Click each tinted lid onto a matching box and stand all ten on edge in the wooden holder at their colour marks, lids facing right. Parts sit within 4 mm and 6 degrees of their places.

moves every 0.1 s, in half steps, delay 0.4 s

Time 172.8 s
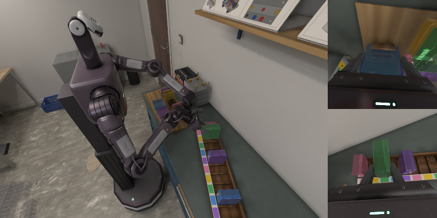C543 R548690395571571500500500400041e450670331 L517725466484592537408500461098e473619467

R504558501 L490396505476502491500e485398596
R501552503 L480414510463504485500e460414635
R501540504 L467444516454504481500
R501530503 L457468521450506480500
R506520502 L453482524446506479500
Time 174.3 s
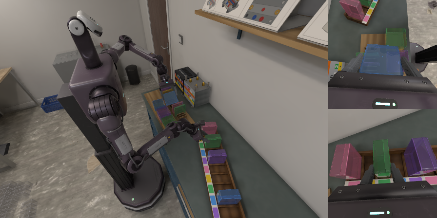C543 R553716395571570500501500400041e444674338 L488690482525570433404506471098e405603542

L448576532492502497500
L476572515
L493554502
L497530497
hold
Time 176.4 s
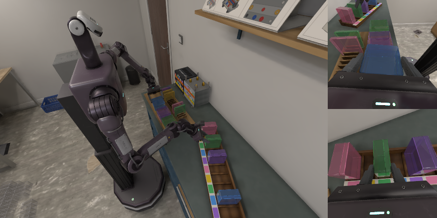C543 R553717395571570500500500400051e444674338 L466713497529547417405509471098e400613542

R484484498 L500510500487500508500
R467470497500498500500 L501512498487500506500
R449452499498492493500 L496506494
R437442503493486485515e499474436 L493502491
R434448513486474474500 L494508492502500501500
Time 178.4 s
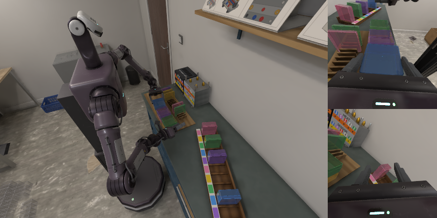C543 R509693414576503565546426451060e445652304 L468714498526540412404499472098e402615542

R443492546479456457500 L554428421500474500500
R447494553479458458500 L563456406500470500500
R459496562481462464500 L564476404498472499500
R473496571485468471500 L557488412498478499500
R490498564491482484500 L541496432498484499500
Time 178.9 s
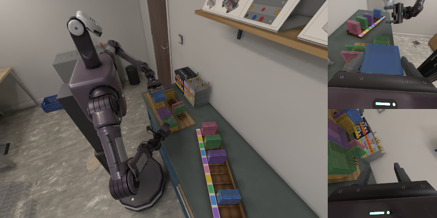C543 R492690424543495590523404484060e453646302 L473689490537541416408501460098e386607541

R499498551 L527498454500490500500
R499498527 L511498476
L500498489
hold
hold
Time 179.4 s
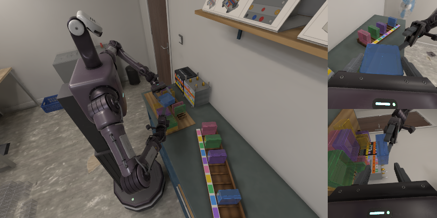C543 R485689441516500599500400500060e461649309 L488684468553540425418500442098e394609542

hold
hold
R500498500 L500500500
L498500499
R499500497
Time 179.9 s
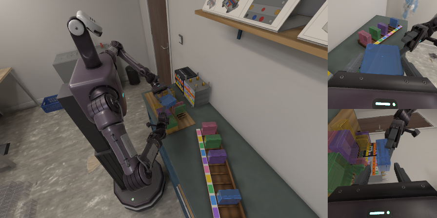C543 R485689443516500599500400500060e461650310 L489684466553540426419500442098e394610542

R499500497
hold
hold
R501498520e513508517
R504498542
R507498551 L498500499
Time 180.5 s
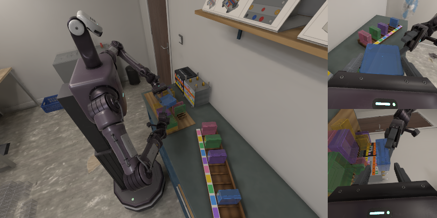C543 R486689443516500599500400500060e461650310 L489685466553540426419500442098e395610542

R505498546497500501478
R501496526
R500498506
hold
hold
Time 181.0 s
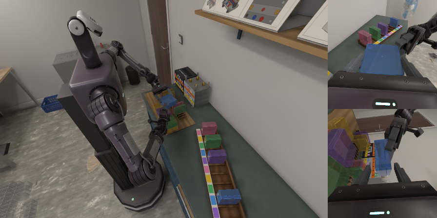C543 R487689454516501599501400501060e464655317 L489685466553540426419500442098e395610542

hold
L501498498498500499512
hold
hold
R497498497502500501506
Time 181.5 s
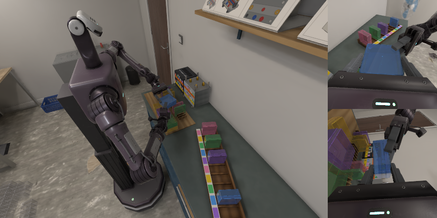C543 R487689455516501599501400501041e465655318 L489685466553541426419500442098e395610542

hold
hold
R501498496 L496496499
R510496483502506505500 L496478499502500501500
R525492466507512511500 L498462506506500502500
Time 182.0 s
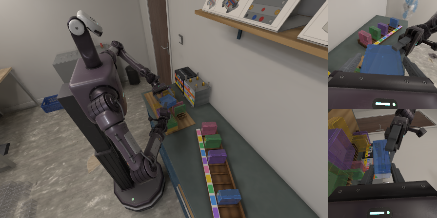C543 R487689455516501599501400501041e464655318 L489685466553540425419500442110e395610542

R538488448512522521500 L501468534518502509500
R550484437515530529500 L502484566532504518500
R556484433519536536500 L501510585544506524500
R558486432521542542500 L501532592551506529500
R556488433523544542500 L500538589554508532500e557484506
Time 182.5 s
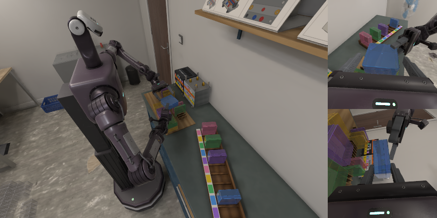C543 R493688448526498597510401496041e461654314 L489679470552546428418501442110e390607542

R553488434521544542500 L499536587556508533500e576480502
R551490435521544542500 L499534587559508532500e588474497
R546492436523544542500e477506498 L496534583558506533500e596476492
R544492437523544542500 L495530585558506533500e603478484
R543494439521544543500 L496530588557508531500e604482476
